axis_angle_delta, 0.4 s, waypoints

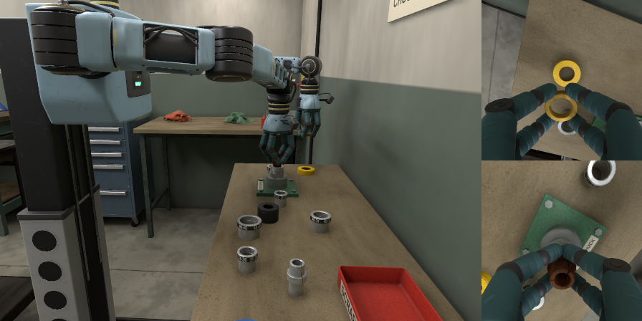R 473 113 98, 0 -1 -100, -91 -41 0, 0, tips 19 -7 130, 19 7 130, -19 13 131, -19 -14 131. L 596 284 141, 0 0 -100, 22 -97 0, 7, tips 19 11 130, 19 -13 130, -19 -15 130, -19 14 130. Base. Camera 345 -790 351, 2 96 -27, 100 -2 0

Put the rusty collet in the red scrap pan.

right position: 1.1 -5.6 4.8; rotation: 0.05 -0.01 -1.00 7.1; thumb: 0.0 0.5 -0.2; index: 0.0 -1.0 -0.4; middle: 0.0 -1.3 -0.5; ring: 0.0 1.2 -0.5
left position: 0.0 0.0 0.0; gripper: 0.0; thumb: -0.1 -0.8 -0.4; index: 0.2 1.2 -0.5; middle: 0.2 1.6 -0.7; ring: 0.2 -1.5 -0.7
base: 0.0 0.0 0.0
